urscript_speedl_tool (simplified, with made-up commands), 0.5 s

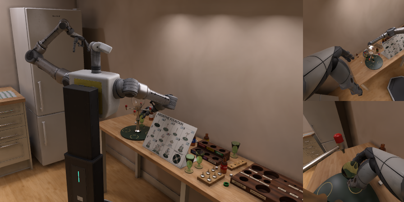R -61 857 2255, -69 71 -13, -17 2 99, 47, tips 13 17 134, 25 81 135, 7 80 135, -11 47 60. L -554 259 2125, 10 98 -15, -84 0 -55, 99, tips 9 6 133, 26 -109 135, 7 -109 135, -11 -44 72. Base. Camera 1782, 1 30 95, 100 -3 0

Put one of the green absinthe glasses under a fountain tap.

right: speedl(in_tool([0.005, 0.006, 0.014, 0.02, 0.00, -0.01]), a=5)
right: rq_move(177)
right: set_thumb([0.000, 0.000, 0.000])
right: set_index([0.000, 0.000, 0.000])
right: set_middle([0.000, 0.000, 0.000])
right: set_ring([0.000, 0.000, 0.000])
left: speedl(in_tool([0.001, 0.000, 0.000, 0.00, 0.00, 0.00]), a=5)
left: rq_move(10)
left: set_thumb([0.000, 0.000, 0.000])
left: set_index([0.000, 0.000, 0.000])
left: set_middle([0.000, 0.000, 0.000])
left: set_ring([0.000, 0.000, 0.000])
set_base([0.000, 0.000, 0.000])
